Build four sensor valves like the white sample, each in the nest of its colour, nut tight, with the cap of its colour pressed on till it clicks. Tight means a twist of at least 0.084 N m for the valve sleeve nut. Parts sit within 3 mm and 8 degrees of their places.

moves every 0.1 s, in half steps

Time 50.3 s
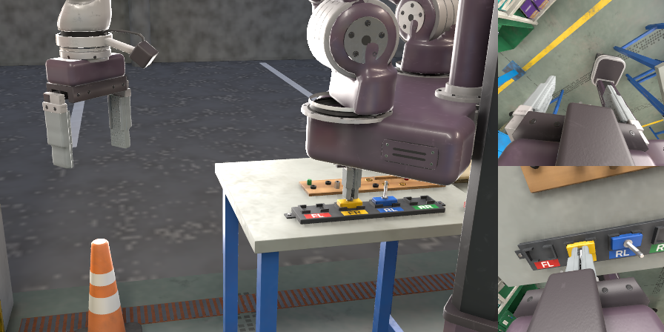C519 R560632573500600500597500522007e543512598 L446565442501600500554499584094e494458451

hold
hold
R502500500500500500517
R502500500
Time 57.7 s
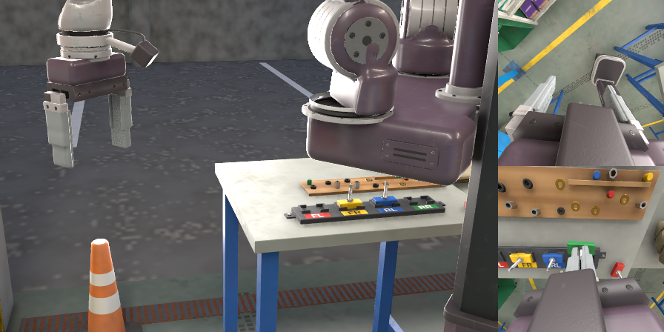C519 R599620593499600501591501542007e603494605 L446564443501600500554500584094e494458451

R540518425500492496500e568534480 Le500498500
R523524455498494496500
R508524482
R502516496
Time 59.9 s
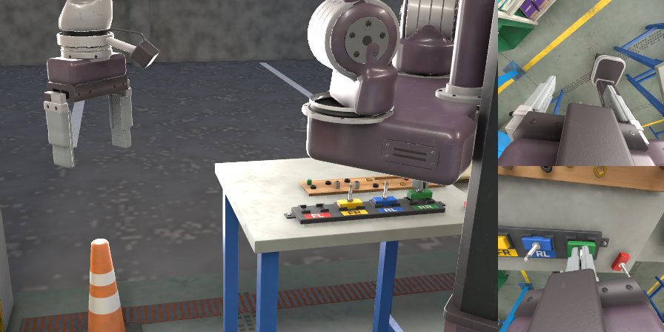C519 R603629583504600494589500545007e608505606 L446564443501600500554500584094e494458451

R496506498498500500500
R498500500500500502500
R498500502498500506500
R500502500502500506500
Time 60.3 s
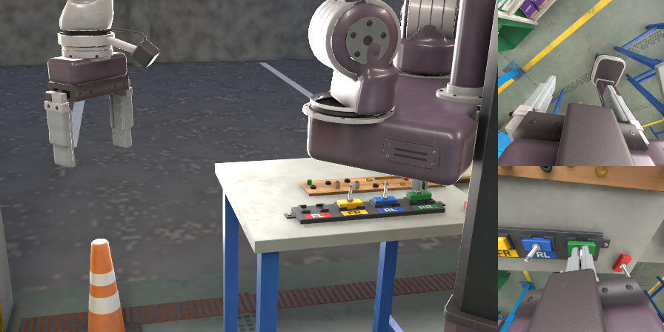C519 R603630583502600492589502545007e608506607 L446564443501600500554500584094e494458451

R502504498512500506500
R502506498514500504500
R502506498
R502506498
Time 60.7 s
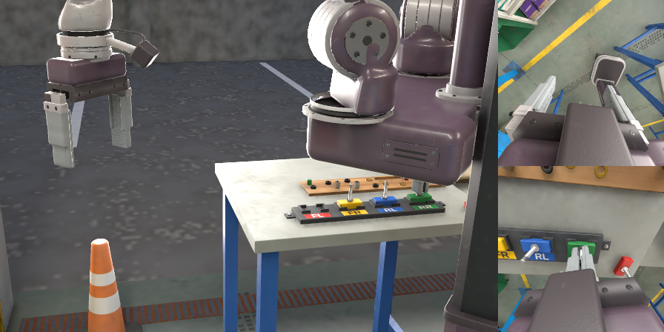C519 R603631582500600500589500545007e612508605 L446565442501600500554499584094e494458451

hold
hold
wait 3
R498500498
hold
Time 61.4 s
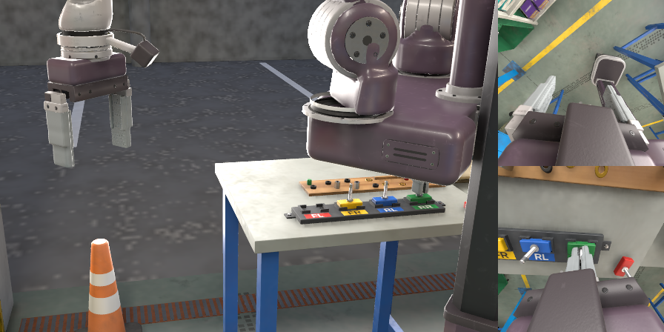C519 R603631582500600500589500545007e612509605 L446564443501600500554500584094e494458451

hold
R500500498
hold
R500500498500500500517
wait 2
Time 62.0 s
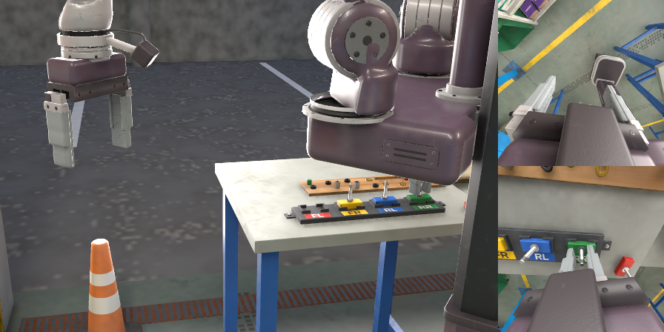C519 R603632582500600500589501545024e612509605 L446564443501600500554500584094e494458451

hold
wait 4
R500488498e502490500 L500488500e498488500
R500472498e502474500 L500472500e498472500
R500460500e502462500 L500460498e498460500
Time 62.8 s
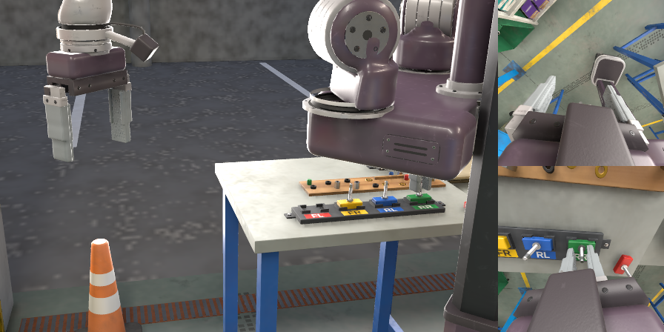C519 R603629582500600500589501545024e612506605 L446561443501600500554500584094e494455451

R500460500e500462500 L502462498e498460500
R500468500e500468500 L500468498e498468500
R500484498 L500484498
hold
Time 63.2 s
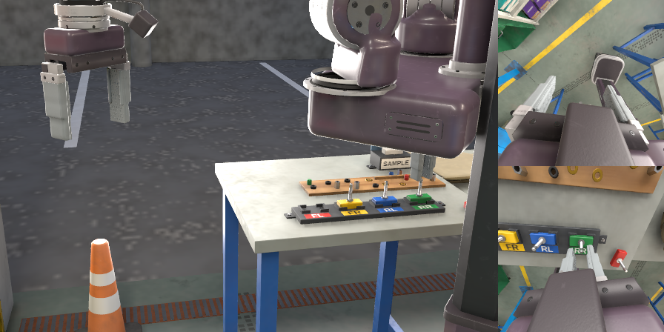C519 R603623582500600500589501545024e612500605 L446555443501600500554499584094e494448451

R500498500
hold
hold
R502480498
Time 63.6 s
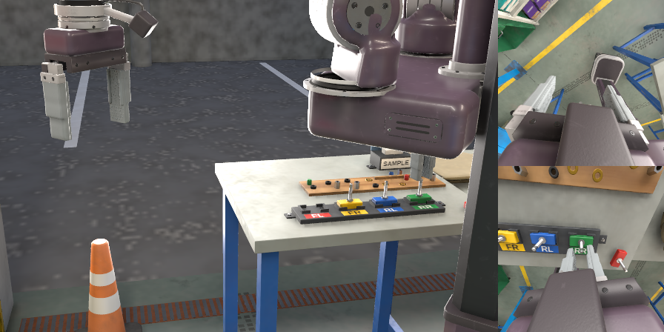C519 R603622582500600500589500545024e612500605 L446555443501600500554500584094e494449451

R508466496500492500500
R540472491500460500500
R576490482500424500500
R601508475500400500500
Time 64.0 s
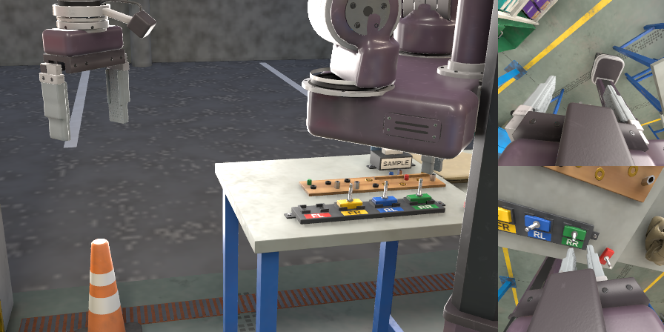C519 R611618580499600500573501568024e622494598 L446556443501600500554499584094e494449451

R607522473500394498500
R595526476498402498500
R576520482498420498500
R552514489500444498500
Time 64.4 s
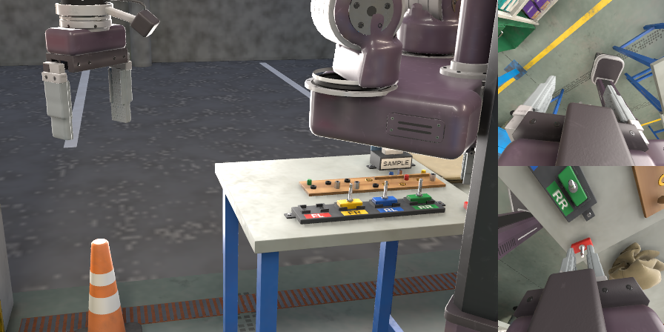C519 R630623576499600500512500599024e640496585 L447555442501600500554499584094e494449451

R532508493500464498500
R516504498500482498500
hold
hold
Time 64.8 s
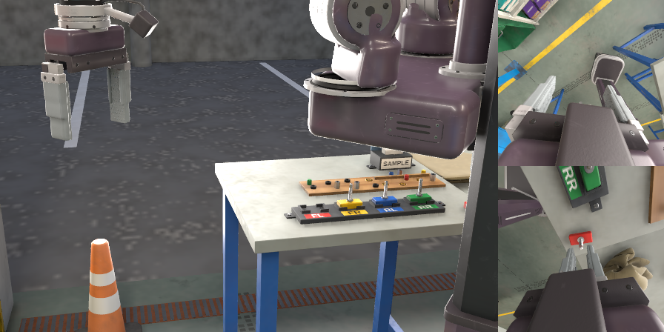C519 R635624575499600500495500600024e643497582 L446555442501600500554499584094e494449451

hold
R500498498
R498500498
R494508500
R492520500
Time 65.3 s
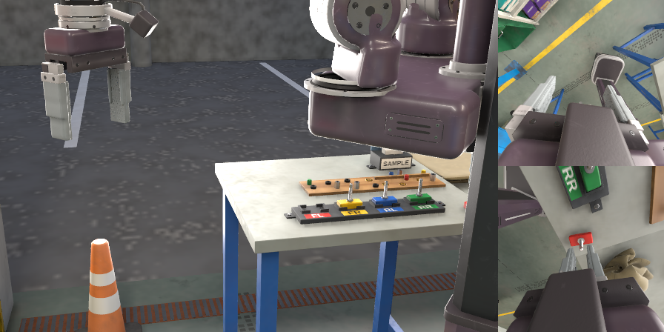C519 R634625575499600500496500600024e643498582 L446555442501600500554499584094e494449451

R494538500500500498500
R496548500
R498540500
R500524500
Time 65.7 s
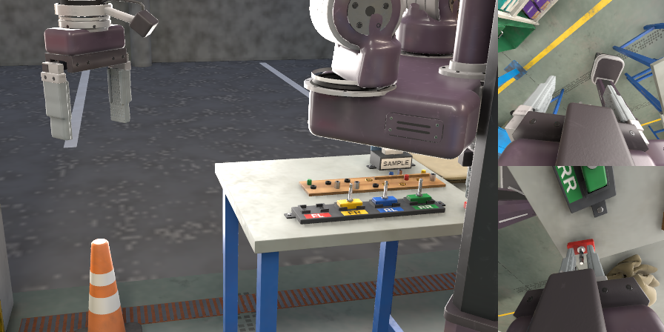C519 R634634575500600500496500600024e644507584 L446555443501600500554500584094e494449451

R500510498
hold
hold
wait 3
R500498502
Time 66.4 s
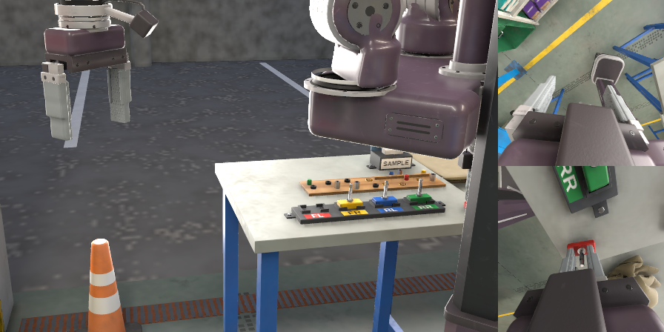C519 R634635574500600500496500600024e644509583 L446555442501600500554500584094e494449451

hold
hold
R498500500
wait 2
R500498500500500500476
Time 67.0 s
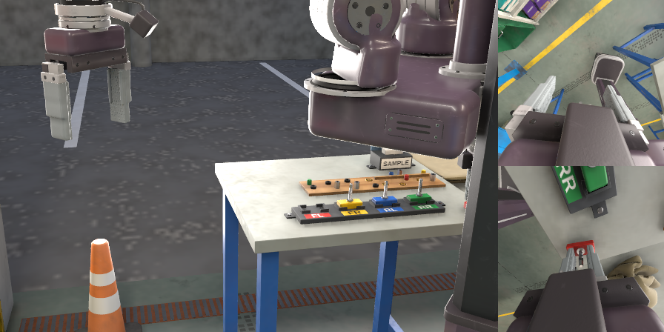C519 R633635575500600500496500600024e643509584 L446555442501600500554500584094e494449451

hold
hold
hold
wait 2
R498480498
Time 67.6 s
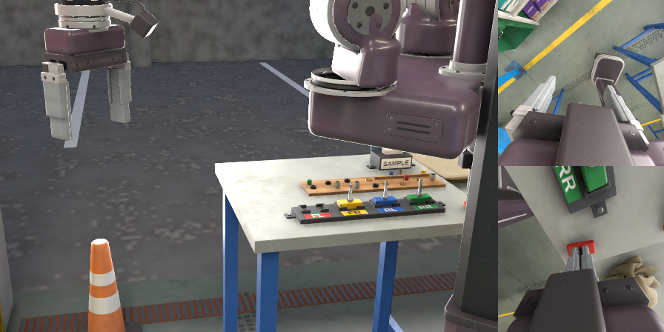C519 R634635575500600500496500600007e644509584 L446555442501600500554500584094e494449451

R490462496500504500500
R456452489500518500500
R417454480500536500500
R387462473500546500500 L498500500
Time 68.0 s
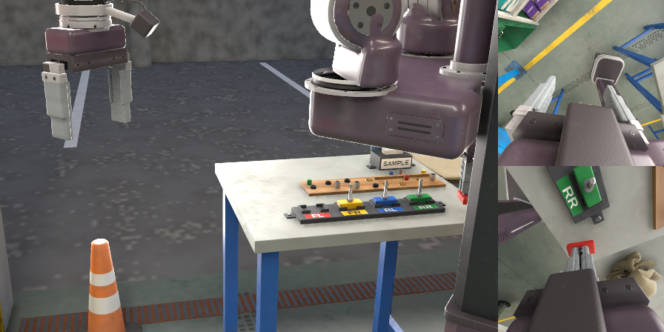C519 R625626573501600500509500600007e638502587 L447555442501600500554500584094e494449451

R373474471502552500500
R365478473502554502500e376528585 Le500500500
R365478477502554502500
R371480481502552504500
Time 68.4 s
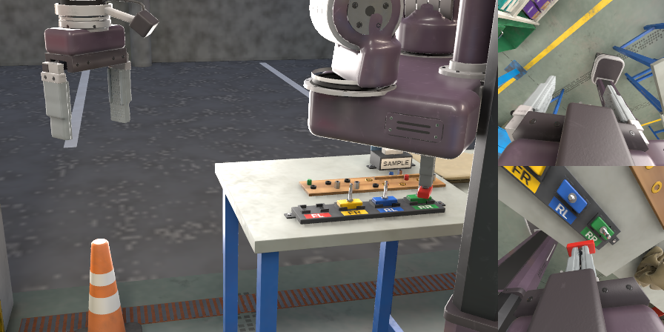C519 R598620568502600500546499589007e611505604 L446555443501600500554500584094e494449451

R376480485502550504500
R380480489500548504500
R410484490500536504500
R456492493
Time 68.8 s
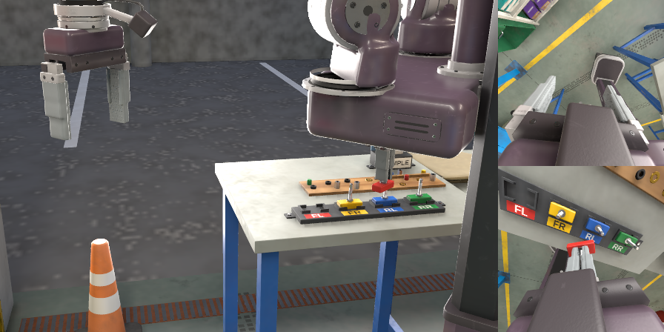C519 R575617566502600500572499569007e560503604 L445556443501600500554500584094e494449451

hold
hold
hold
hold
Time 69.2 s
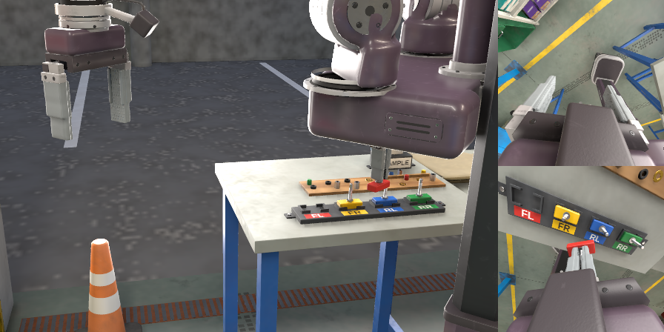C519 R574617566500600500573500568007e559503603 L446555443501600500554500584094e494449451

hold
hold
R500498498
R502498498
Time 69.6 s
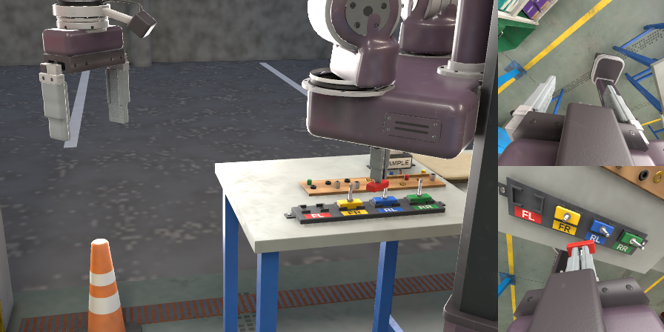C519 R574616566500600500573500568007e558503603 L446556443501600500554499584094e494449451

hold
hold
hold
R492494510500506500500
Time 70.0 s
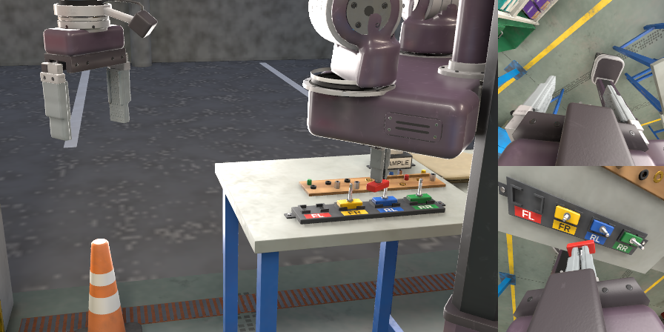C519 R574616565500600500573500568007e558503603 L446555443501600500554499584094e494449451

R479488523500512500500
R453482539500522500500
R429478546500532502500
R405486522500540502500
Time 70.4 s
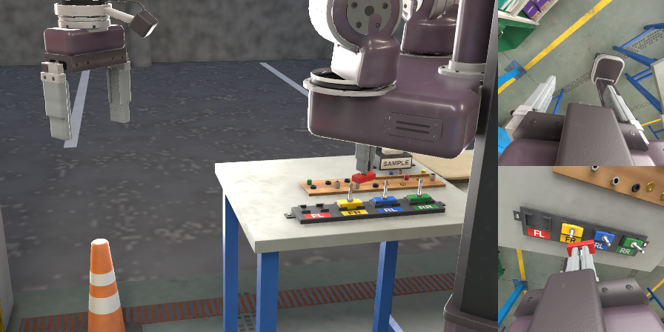C519 R565613573501600500583499556007e549493598 L446555443501600500554500584094e494449451

R390498493500546502500
R391512473500544502500
R405526468498538504500
R437542476498526504500
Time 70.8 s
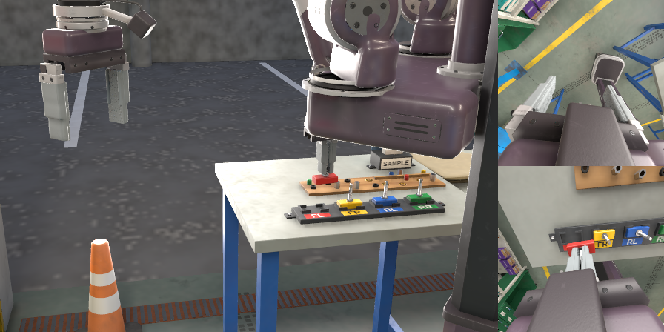C519 R542616570501600501596498528007e527491580 L446556442501600500554500584094e494449451

R468550485
R488542494500504502500
R498528498500502502500
R502514498
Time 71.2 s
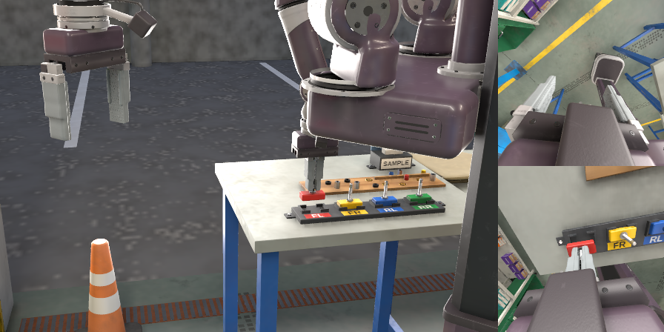C519 R538625568501600500598499522007e522500576 L446555443501600500554499584094e494448451

hold
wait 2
R502498500
hold
R504498502
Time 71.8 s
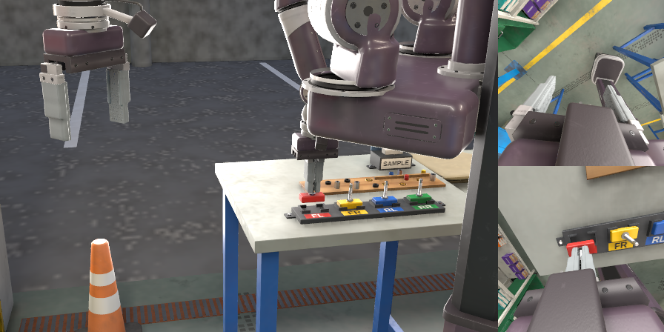C519 R537625568500600500598500522007e522500576 L446556442501600500554499584094e494449451

hold
hold
hold
R508504504498498500500
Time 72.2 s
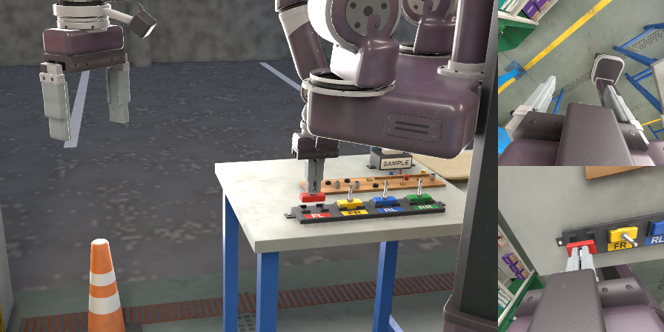C519 R538625568500600500598500522007e523500576 L446556442501600500554499584094e494449451

R514510506
R510512506494498496500
R502512504492500494500
R500512504492500494500
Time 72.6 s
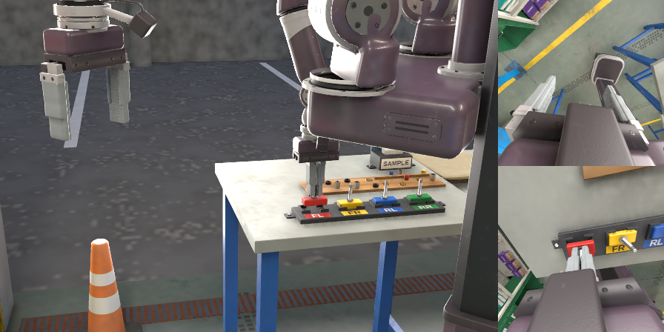C519 R539628569503600495597498523007e524502580 L446555443501600500554499584094e494449451

R502512502494500496500
R498506500
R498502498498500502500
R498500502498500504500
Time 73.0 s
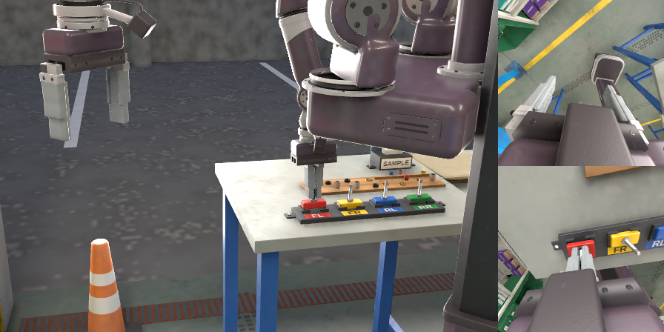C519 R538630569504600493597498523007e524504581 L446556442501600500554499584094e494449451

R502502506500500506500
R502504502506500506500
R504506498512500506500
R504506498510500502500
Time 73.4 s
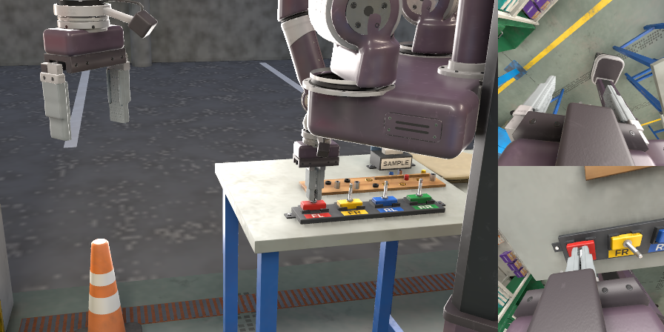C519 R539631569500600498597501523007e524506581 L446555442501600500554499584094e494449451

R504506498
R502504498502500500500
hold
hold
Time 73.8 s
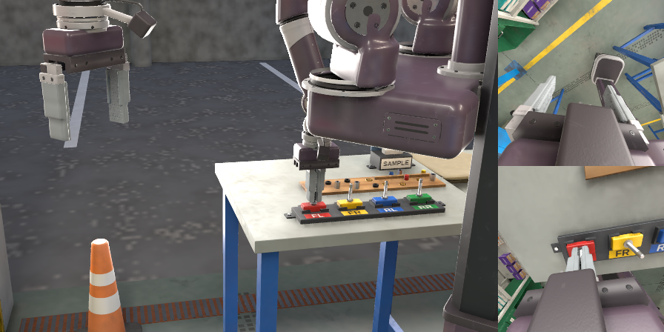C519 R539632569500600499597500523007e523507579 L446556442501600500554499584094e494449451

hold
R502500500500500500517
hold
hold
hold
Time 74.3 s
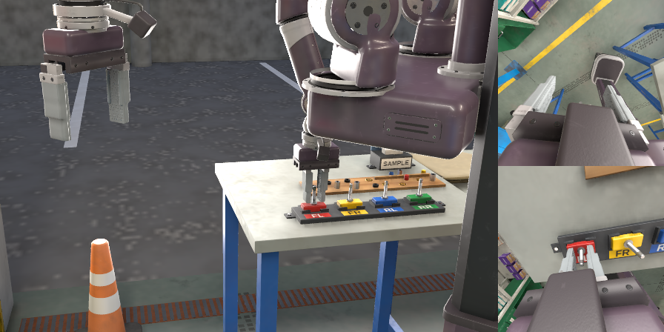C519 R539632569500600499597500523024e523507579 L446556442501600500554499584094e494449451

hold
hold
R504484500
R502470506
R493464532
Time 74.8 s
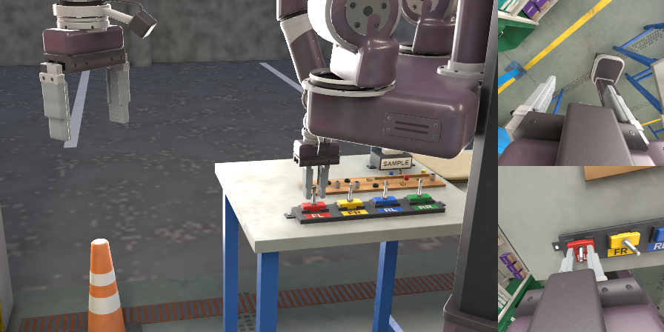C519 R539629569500600499597500523024e524504579 L446556442501600500554499584094e494449451

R482470564
R482488592500502500500
R489506608
R509514608
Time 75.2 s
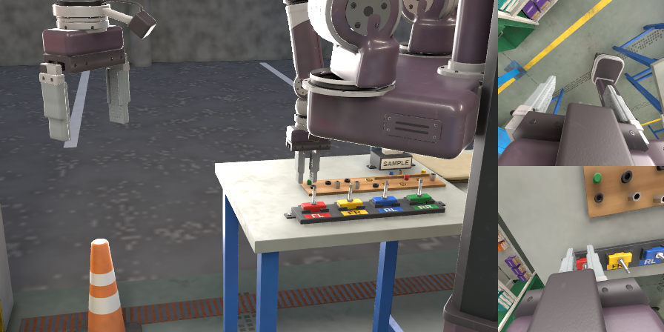C519 R535626587500600499597500522024e532499590 L446556442501600500554499584094e494449451

R526512597
R534512579
R529514557502502500500
R517518534
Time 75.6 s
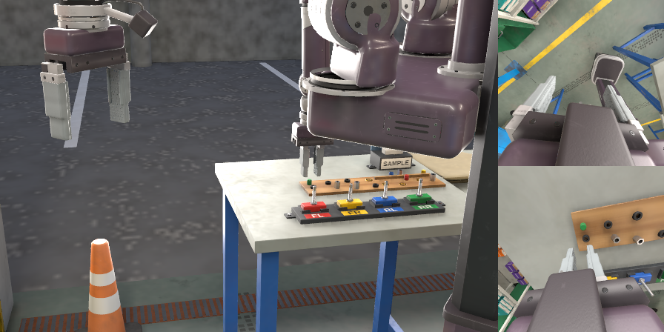C519 R541629604500600499598500522024e543502601 L446555443501600500554499584094e494448451

R506518512
R502510502
hold
hold
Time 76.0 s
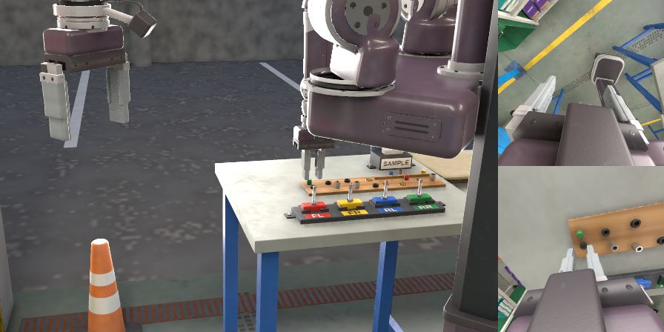C519 R542632606500600500598500522024e544505602 L446556443501600500554499584094e494449451

hold
hold
R506514502
R510530502500498500500
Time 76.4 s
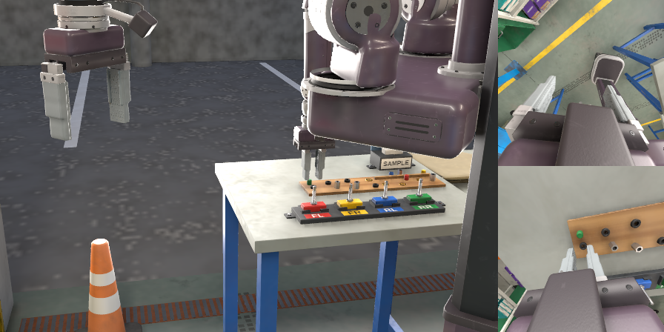C519 R542633606500600500598500521024e544506602 L446555443501600500554499584094e494449451

R508534502
R504526500
hold
R502502498
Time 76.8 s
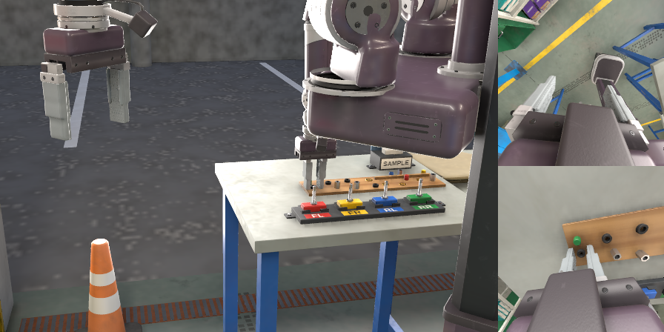C519 R543639606500600499597500522024e544511603 L446555443501600500554499584094e494449451

L502498498
hold
R502498500500500500497
R502498500500500500496
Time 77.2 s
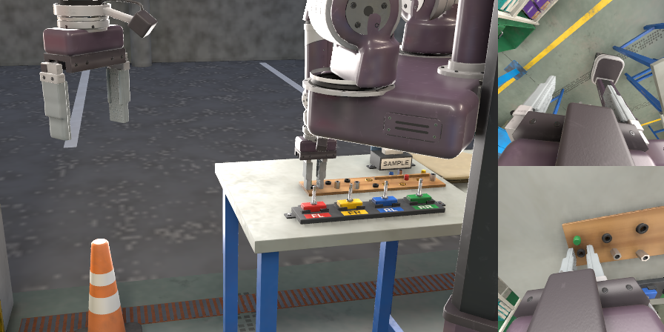C519 R543639606500600500597500522021e544511603 L446555443501600500554499584094e494449451

R502500500500500500497
hold
R500498498500500500497
hold
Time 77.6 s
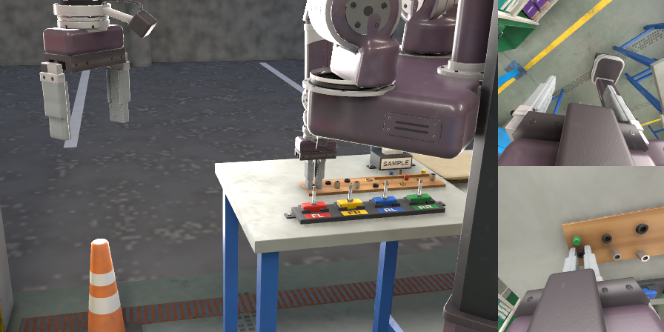C519 R543639606500600500598500522015e544511603 L446555443501600500554499584094e494449451

R502498500502500500497
hold
hold
hold
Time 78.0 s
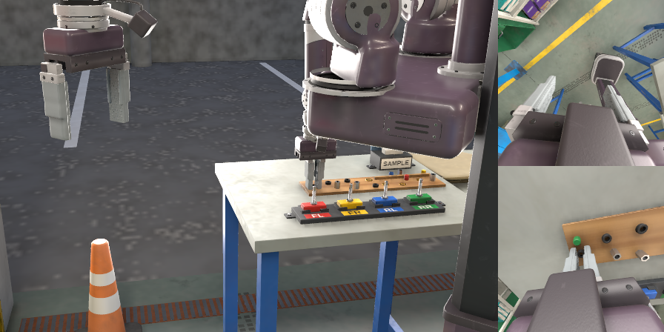C519 R543639606500600500598500522014e544511603 L446555443501600500554499584094e494449451

R502482498
R502462496
R499436478
R497418456498498500500
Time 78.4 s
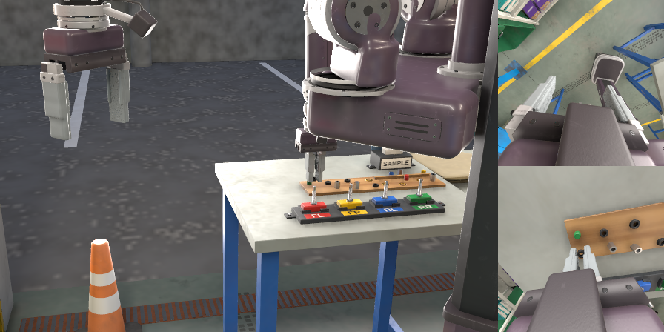C519 R543631605500600501597500522014e544504601 L446555443501600500554500584094e494449451

R492426422498496500500
R489446396500496500500
R489458386500496500500e442464435 Le500502500
R489464388498496500500
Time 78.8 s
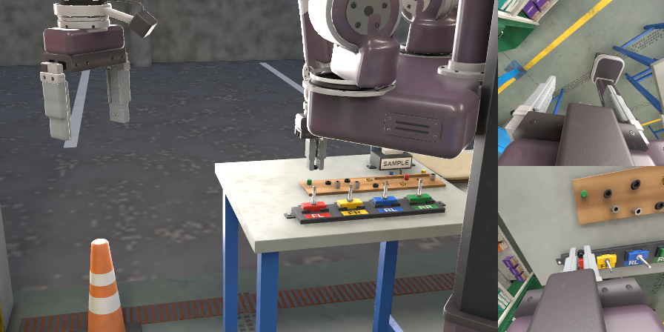C519 R540618586500600501597500525014e535491590 L446555442501600500554500584094e494449451

R492474402
R494484424498498502500
R499500456
R502512482
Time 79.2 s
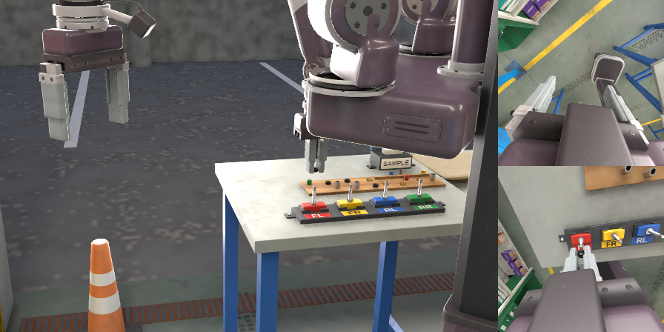C519 R538615570500600501596500527014e527489577 L446556442501600500554499584094e494449451

R504512494
hold
R502500500
hold
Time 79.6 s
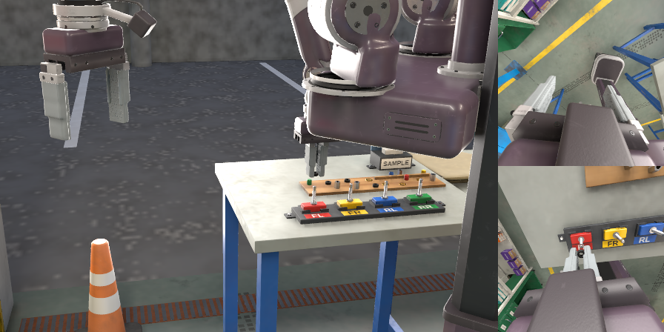C519 R539616569500600500596500527014e526491577 L446555443501600500554499584094e494449451

R502500498
R504506496
R504514496500500498500
R504516498
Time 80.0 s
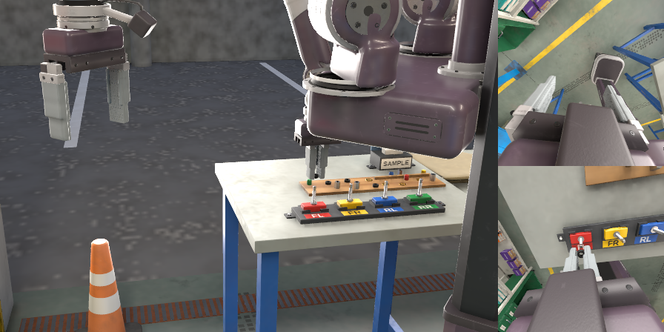C519 R539618569500600500596500526014e525493577 L446555442501600500554499584094e494449451

R502516500
R502516500
R502518500
R502520500
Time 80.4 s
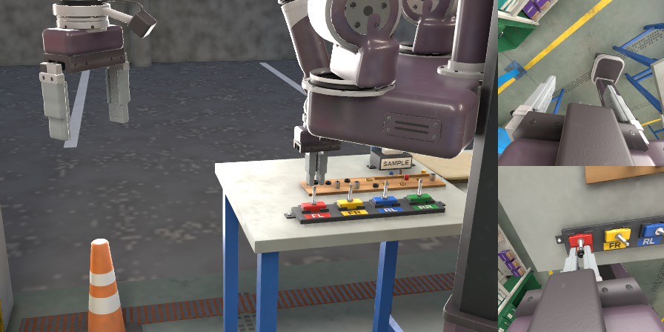C519 R539622569501600500596499527014e524497577 L446555442501600500554499584094e494449451

R502524500
R502532500
R502540500
R502538500
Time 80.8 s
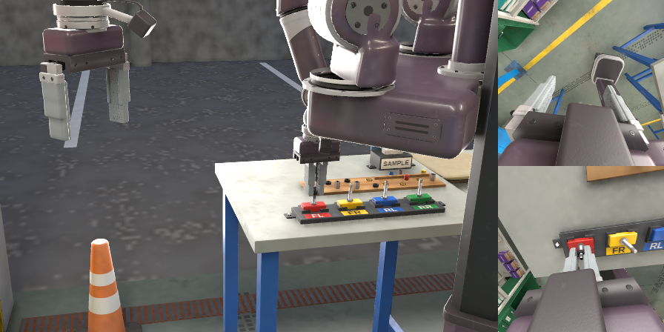C519 R539629569501600500596499527014e523504578 L446555442501600500554499584094e494449451

R502530498
R502516498
hold
R504498500500500500496
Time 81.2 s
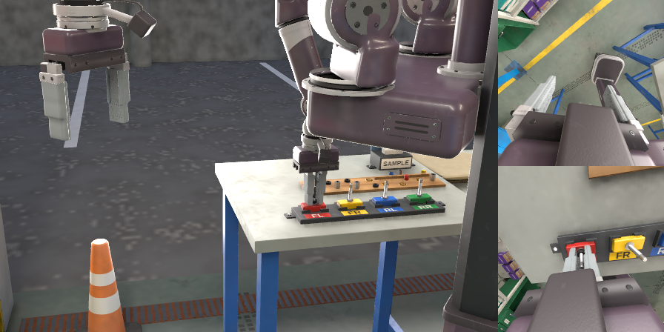C519 R539633569501600500596499527015e523508578 L446555443501600500554499584094e494449451

R504498500500500500508
hold
hold
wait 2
R502500500500500500510
